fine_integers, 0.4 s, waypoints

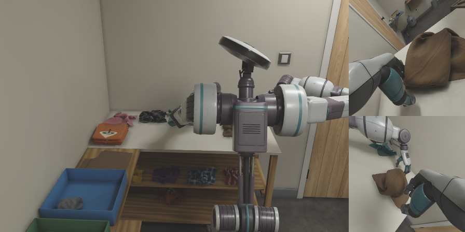R 630 -222 1005, 1 0 -100, 90 44 1, 35, tips 22 30 153, 30 85 155, 6 86 155. L 881 -14 848, 9 1 -100, -9 100 0, 75, tips 21 -10 153, 30 -105 155, 6 -106 155. Base. Camera -1295 239 1815, 91 6 -41, 6 -100 0
62987,-22214,100483,16587,26599,108,3507,2152,3010,15302,2976,8541,15472,611,8574,15482,88102,-1433,84826,-1427,30461,67,7473,2108,-1028,15338,3005,-10512,15479,583,-10570,15465,0,0,0

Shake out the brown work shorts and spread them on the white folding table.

62974,-22194,100485,16588,26599,107,3502,2143,2973,15318,2979,8531,15472,614,8562,15480,88104,-1433,84726,-1421,30449,70,6465,2107,-1639,15336,3004,-10012,15479,583,-10071,15465,1,3,-1
